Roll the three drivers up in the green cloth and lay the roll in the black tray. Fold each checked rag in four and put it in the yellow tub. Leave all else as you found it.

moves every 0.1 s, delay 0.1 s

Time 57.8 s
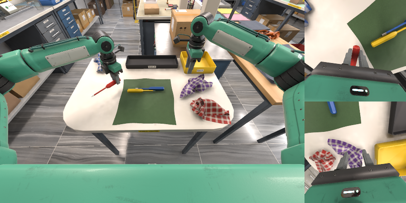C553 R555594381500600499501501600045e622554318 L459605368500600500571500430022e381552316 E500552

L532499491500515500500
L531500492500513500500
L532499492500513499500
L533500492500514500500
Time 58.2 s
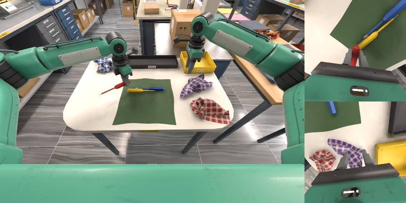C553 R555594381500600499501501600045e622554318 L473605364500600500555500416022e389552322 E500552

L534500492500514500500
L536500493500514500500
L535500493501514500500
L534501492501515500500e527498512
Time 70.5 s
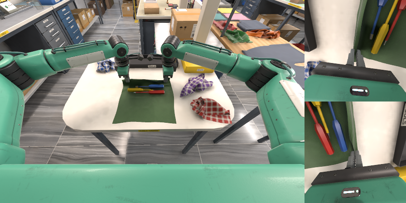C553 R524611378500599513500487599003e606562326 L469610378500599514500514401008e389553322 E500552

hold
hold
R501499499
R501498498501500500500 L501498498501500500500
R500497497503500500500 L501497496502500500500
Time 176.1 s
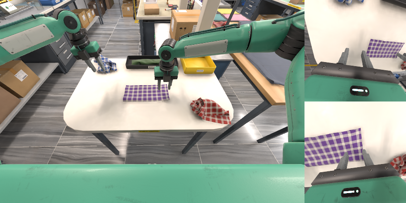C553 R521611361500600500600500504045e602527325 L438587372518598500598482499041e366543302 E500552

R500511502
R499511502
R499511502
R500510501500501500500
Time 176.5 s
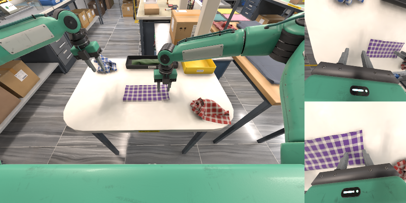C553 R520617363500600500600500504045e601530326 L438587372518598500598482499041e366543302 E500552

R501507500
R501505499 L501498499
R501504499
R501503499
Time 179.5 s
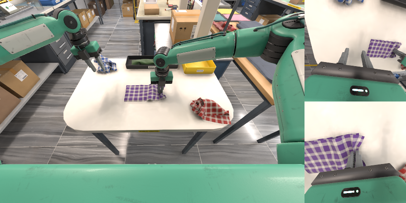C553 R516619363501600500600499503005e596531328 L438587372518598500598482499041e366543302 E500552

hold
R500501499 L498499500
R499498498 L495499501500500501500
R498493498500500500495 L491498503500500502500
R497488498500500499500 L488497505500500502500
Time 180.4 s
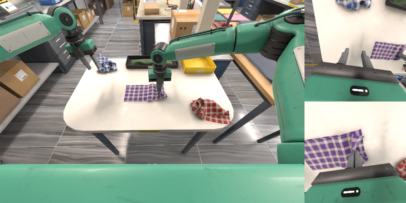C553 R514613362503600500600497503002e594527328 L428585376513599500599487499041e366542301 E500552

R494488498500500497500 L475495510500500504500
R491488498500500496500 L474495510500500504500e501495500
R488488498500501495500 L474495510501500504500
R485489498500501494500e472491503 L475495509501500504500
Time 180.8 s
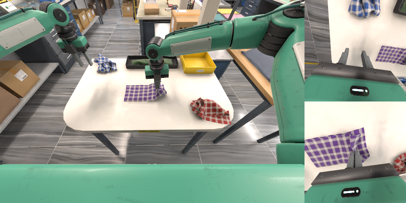C553 R510608362509600500600491502002e587524329 L417584381508600500600492499041e365541300 E500552

R483490498500500493500 L477496508500500504500
R483489499501500493500 L479496509500500504500
R485491498501501494500 L482496507500500503500
R487492498500501495500 L486496505500500503500
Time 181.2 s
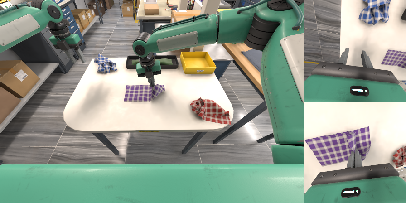C553 R503603362519598500598481502002e575520329 L407583385503600500600497499041e366540301 E500552

R490494498500500496500 L490496504
R493496499500500497500 L494497502
R497498499 L498498500
hold
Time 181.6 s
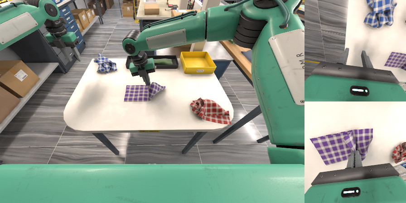C553 R499602361524597499597476501002e570520330 L403582387501600500600499499041e366540301 E500552

hold
hold
R501499499 L501499499
hold
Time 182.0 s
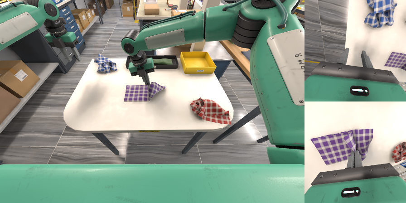C553 R499602361524597499597476501002e570520330 L403582387501600500600499499041e366540301 E500552

R502499499
hold
hold
hold
R503500499500500501500
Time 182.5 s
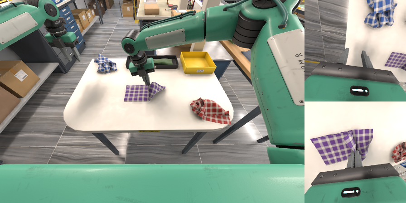C553 R499602361524597499597476501002e570520330 L403582387501600500600499499041e366540301 E500552

R506500500500500502500
R511502500500500505500
R514503500500500507500
R517505500500499508500e527504498
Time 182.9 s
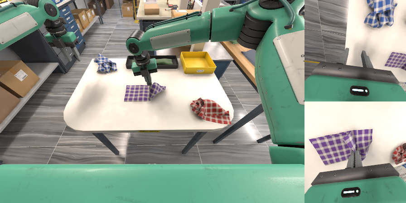C553 R503603362518598499598482501002e577521329 L403582387501600500600499499041e366540301 E500552

R518505500500499508500
R519505500500500508500
R519506500500500508500
R517506500500500508500
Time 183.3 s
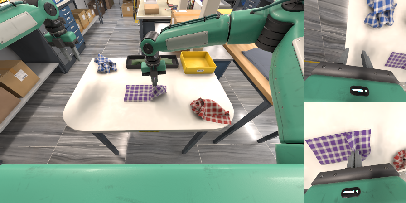C553 R510605362506600500600494502002e590523328 L403581387501600500600499499041e366540301 E500552

R515506500500500506500
R513506500500500505500
R512507499500499504500
R511507499500500503500
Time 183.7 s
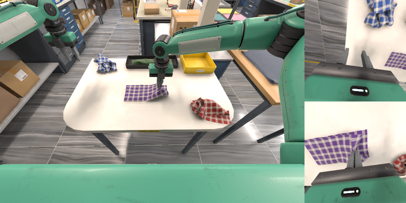C553 R516608362498600500600502503002e599527326 L403582387501600500600499499041e366540301 E500552

R511507500500500503500
R508507500
R505507499e503503500
R502508499e499502501
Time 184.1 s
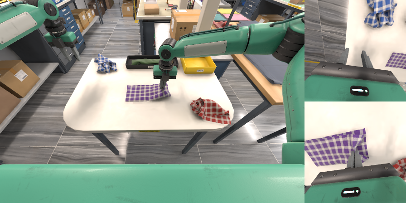C553 R519612363495600499600505503002e603529325 L403582387501600500600499499041e366540301 E500552

R500508499501500501500
R499509499
R499508499
R500506499
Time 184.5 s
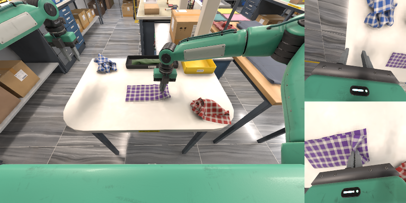C553 R518616363495600500600505503002e602530326 L403582387501600500600499499041e366540301 E500552

R500504499
R500503499
hold
hold
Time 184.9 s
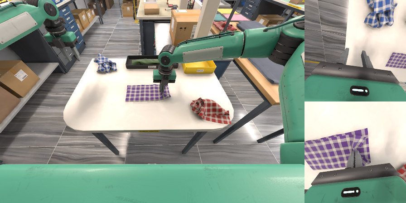C553 R518617363495600500600505503002e602531326 L403582387501600500600499499041e366540301 E500552

hold
R502498499500500500510
R503499499500500500519
R505499499
R507499499500500500510
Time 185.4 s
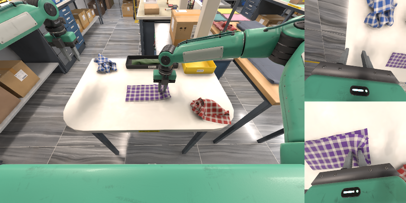C553 R519617363495600500600505503021e603531326 L403582387501600500600499499041e366540301 E500552

R508499499
R508499499500500500511
R508498499
R508498499
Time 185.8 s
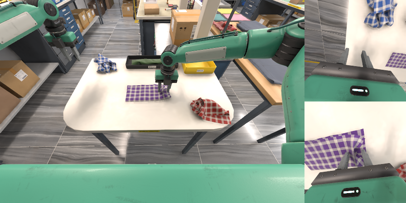C553 R522617363495600500600505503042e605531325 L403582387501600500600499499041e366540301 E500552

R508497499500500499500
R508495500500500497500
R508492500500500495500
R508490501500500494504
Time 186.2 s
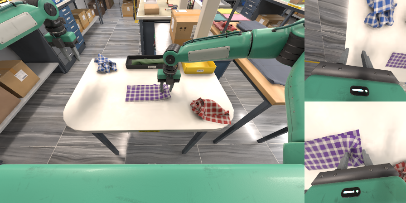C553 R525615363498600500600502503042e606530324 L403582387501600500600499499041e366540301 E500552

R506491500500500494500
R505494500500500496500e493493501
hold
R502498500
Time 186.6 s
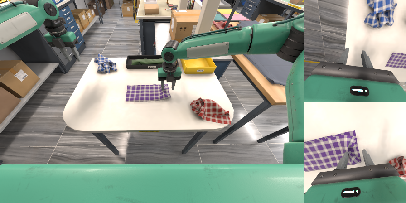C553 R527612363505600500600495503046e604526324 L403582387501600500600499499041e366540301 E500552

hold
hold
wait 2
R497499498500500501494
R493498498500500502488
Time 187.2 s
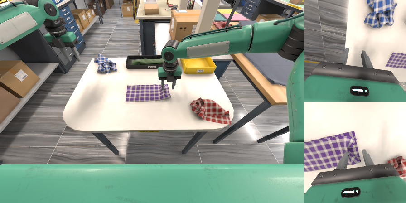C553 R526612363504600500600496503040e604527324 L403582387501600500600499499041e366540301 E500552

R490497497500500503500
R490498497500500504500
R493501497
R496504497500500501497
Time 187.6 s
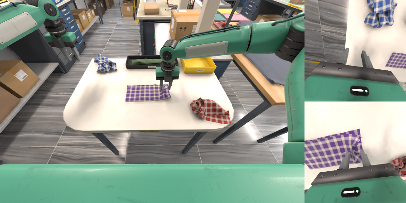C553 R522612362500600500600500503031e603528325 L403582387501600500600499499041e366540301 E500552

R497507498
R498509498
R499509498
R500507498
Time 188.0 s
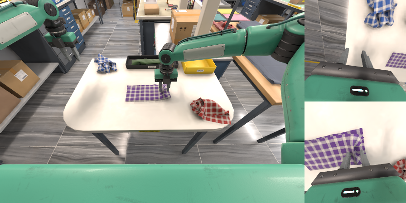C553 R521616362500600499600500503031e602530326 L403582387501600500600499499041e366540301 E500552

hold
hold
hold
R501499499500500500469
hold
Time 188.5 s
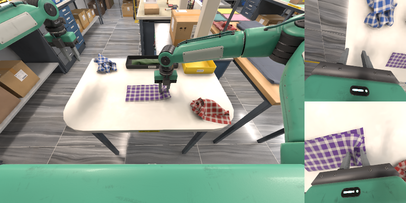C553 R521617362500600500600500503031e602530326 L403582387501600500600499499041e366540301 E500552

hold
hold
hold
hold
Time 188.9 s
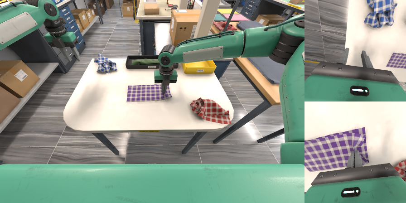C553 R521617362500600499600500503002e602530326 L403582387501600500600499499041e366540301 E500552

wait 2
R500497499
R500494499
R499491499
R499488499
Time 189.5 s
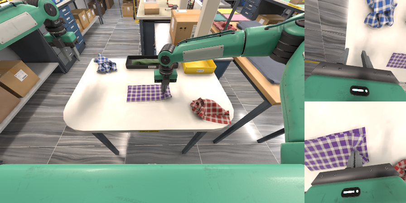C553 R521615362500600499600500503002e602529326 L403582387501600500600499499041e366540301 E500552

R498487499e497492499
R499488499
R499490499
R500493500
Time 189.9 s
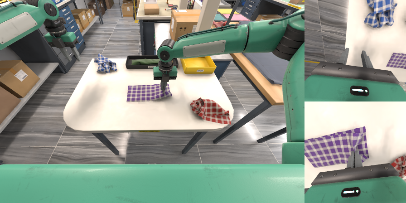C553 R520610362500600499600500503002e601526325 L403582387501600500600499499041e366540301 E500552

R500496499
hold
R501499499
hold
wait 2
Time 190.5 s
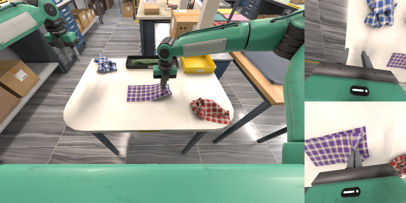C553 R520609362500600499600500503002e601526325 L403582387501600500600499499041e366540301 E500552

R504499499501500500523
R508498500501500500540
R509497500500500500535
R508497500
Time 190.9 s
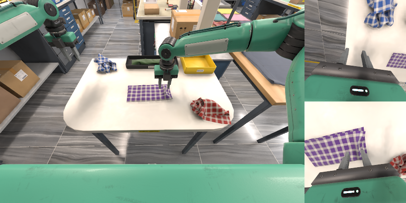C553 R522609362500600500600500503050e603526324 L403582387501600500600499499041e366540301 E500552

R505497500
hold
R501499499
hold
hold
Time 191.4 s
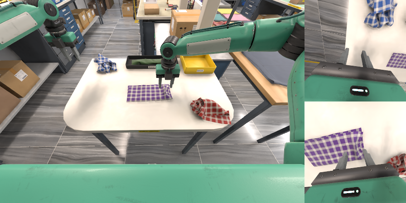C553 R523608362500600500600500503050e604526324 L403582387501600500600499499041e366540301 E500552

R502502499500500501500
R503504499
R504507500500499502500
R505509500500499503500
R506511500500499503500
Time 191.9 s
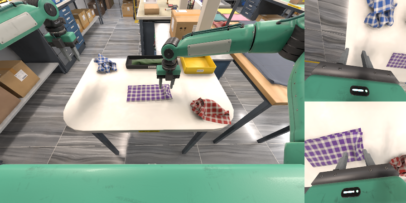C553 R524612363498600500600502504050e606528324 L403582387501600500600499499041e366540301 E500552

R505511500501499503500
R504511500501499502500
R503510500500499502500
R502508499e500504501
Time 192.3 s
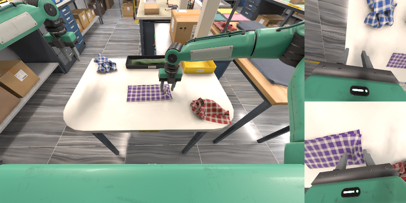C553 R526616363495600500600505505050e609532323 L403582387501600500600499499041e366540301 E500552

R501507499
R500505499
R501505499
R501504499
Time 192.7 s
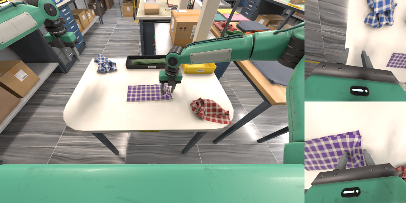C553 R526619363494600500600506505050e609532324 L403582387501600500600499499041e366540301 E500552

R501504499
hold
hold
R501504499500500499500
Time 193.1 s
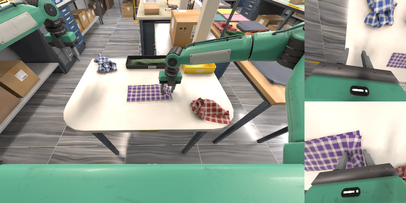C553 R526619363495600500600505505050e608533324 L403582387501600500600499499041e366540301 E500552

R501504499500500498500
hold
hold
R501503499500500501496
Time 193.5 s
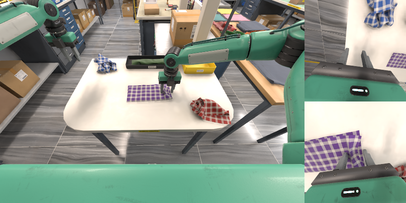C553 R526619363497600500600503505050e607532325 L403582387501600500600499499041e366540301 E500552

R500503499500500501492
R498503499
R497503499500500500493
R497503498
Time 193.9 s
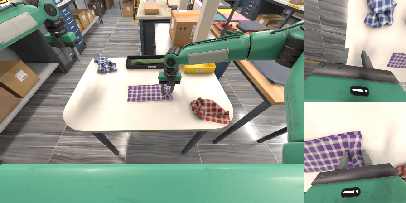C553 R525619363497600500600503505036e606532325 L403582387501600500600499499041e366540301 E500552

R498503498500500500497
hold
R499503498500500500495
R499503498
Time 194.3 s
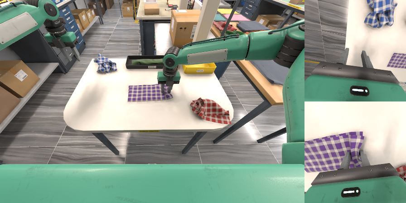C553 R524619363496600500600504505027e606532325 L403582387501600500600499499041e366540301 E500552

R499503498
hold
hold
R500503499
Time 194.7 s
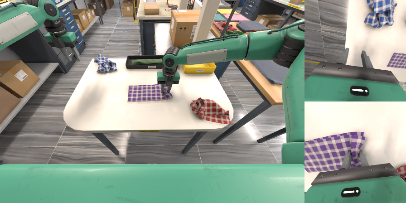C553 R524619363496600500600504505027e606532325 L403582387501600500600499499041e366540301 E500552

hold
R500503499499500500496
hold
R499503499500500500490
R499503499
R499503499500500499497
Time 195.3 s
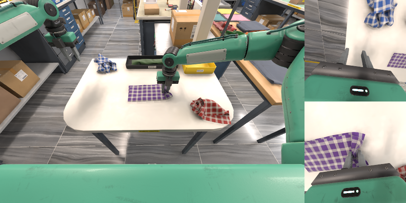C553 R523619363496600500600504505017e605533325 L403582387501600500600499499041e366540301 E500552

R498503499
R498503499500500500493
R499503498500500500493
R499503498
